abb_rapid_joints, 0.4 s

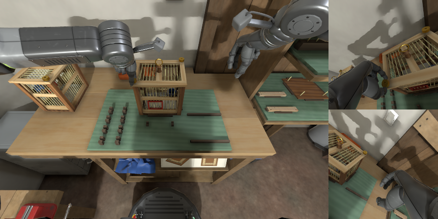R joints 123 58 -102 118 -101 77 -119, 459 -231 1128, 0 0 -100, 100 0 0, 30, tips 15 24 125, 24 69 125, 6 69 125, -10 40 66, -21 39 60. L joints 107 35 -98 112 63 -87 93, 499 119 1057, 4 0 -100, -96 -26 -4, 7, tips 7 -30 124, 23 -60 125, 7 -45 70, -10 -41 62, -21 -41 56. Torso joints 311. Base. Head 0 50. Camera 82 -1 1396, 62 0 -79, 0 -100 0
T_ROB_R: MoveAbsJ [122.9,58.3,-101.8,117.7,-100.7,76.7,-119.0], vmax, fine, tool0;
T_ROB_R: g_MoveTo 29.9;
T_ROB_R: Set_thumb [15.1,24.4,124.7];
T_ROB_R: Set_index [23.5,69.3,125.4];
T_ROB_R: Set_middle [6.4,69.4,125.1];
T_ROB_R: Set_ring [-10.1,40.2,66.0];
T_ROB_R: Set_little [-21.3,39.2,59.7];
T_ROB_L: MoveAbsJ [107.3,34.9,-98.3,111.6,62.6,-86.7,93.2], vmax, fine, tool0;
T_ROB_L: g_MoveTo 7.3;
T_ROB_L: Set_thumb [6.8,-30.1,124.4];
T_ROB_L: Set_index [22.6,-60.2,125.5];
T_ROB_L: Set_middle [6.6,-44.7,69.7];
T_ROB_L: Set_ring [-10.2,-40.9,62.0];
T_ROB_L: Set_little [-21.3,-41.0,55.9];
Set_torso [311.2];
Set_base [0.0,0.0,0.0];
Set_head [0.1,50.1];

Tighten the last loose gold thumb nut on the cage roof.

T_ROB_R: MoveAbsJ [122.9,58.3,-101.8,117.6,-100.7,76.7,-119.0], vmax, fine, tool0;
T_ROB_R: g_MoveTo 30.0;
T_ROB_R: Set_thumb [14.9,24.3,124.7];
T_ROB_R: Set_index [23.6,69.3,125.5];
T_ROB_R: Set_middle [6.2,70.0,124.9];
T_ROB_R: Set_ring [-10.1,40.3,65.9];
T_ROB_R: Set_little [-21.1,39.3,59.8];
T_ROB_L: MoveAbsJ [107.3,34.9,-98.3,111.5,62.6,-86.7,93.1], vmax, fine, tool0;
T_ROB_L: g_MoveTo 0.0;
T_ROB_L: Set_thumb [0.6,-33.8,124.3];
T_ROB_L: Set_index [28.9,-57.1,125.3];
T_ROB_L: Set_middle [6.5,-44.7,69.0];
T_ROB_L: Set_ring [-10.3,-40.9,61.2];
T_ROB_L: Set_little [-21.0,-41.0,56.0];
